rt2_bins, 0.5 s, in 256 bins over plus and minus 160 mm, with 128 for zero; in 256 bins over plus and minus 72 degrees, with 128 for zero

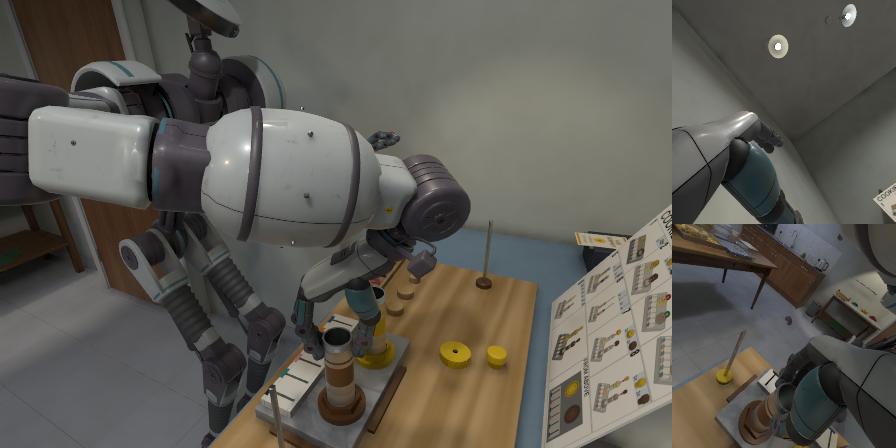R 645 -317 160, 0 -1 -100, -96 -29 1, 35, tips 21 28 153, 35 84 155, 9 84 154. L 477 313 249, 100 -1 -2, -2 9 -100, 119, tips 21 14 152, 30 -130 154, 6 -130 154. Base. Camera 876 -690 543, -47 79 -40, 87 49 -5

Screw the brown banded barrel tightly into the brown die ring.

0 127 128 127 128 127 27 212 129 133 127 128 125 127 128 126 128 128 128 128 128 128 128 0 128 128 128 128 128 128 128 128 128 128 128 128
